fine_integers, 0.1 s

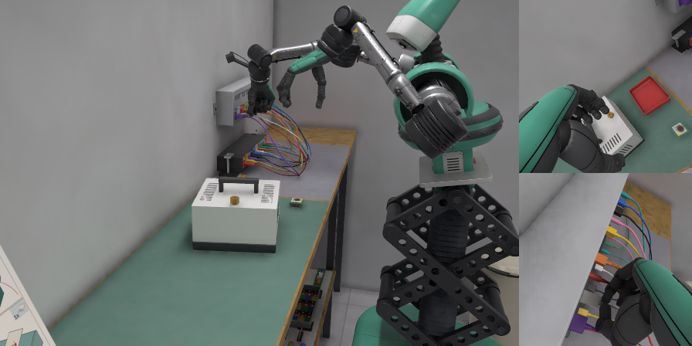R 611 -25 183, 20 17 -97, -8 -98 -19, 0, tips 17 37 107, 19 52 108, 6 44 66, -10 42 58, -22 41 53. L 372 332 308, 0 0 -100, -100 0 0, 61, tips 15 -9 125, 21 -85 126, 4 -85 125, -12 -86 122, -27 -87 110. Base. Camera 125 1615 538, 26 -92 -30, -96 -27 1
61053,-2472,18333,-29462,1408,-2886,0,1672,3707,10674,1945,5160,10831,640,4449,6614,-984,4228,5817,-2179,4082,5275,37225,33168,30786,-22203,22225,-7,6062,1530,-922,12454,2094,-8495,12562,411,-8474,12532,-1240,-8561,12159,-2705,-8710,10951,0,0,0

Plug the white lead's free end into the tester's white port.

61338,-2483,18296,-29449,1393,-2873,0,1881,4556,10228,2052,4362,10331,639,4449,6493,-987,4233,5758,-2170,4106,5263,37310,33171,30754,-22206,22227,1,6074,1541,-892,12454,2091,-8436,12558,409,-8438,12532,-1244,-8581,12158,-2705,-8715,10949,8,8,2
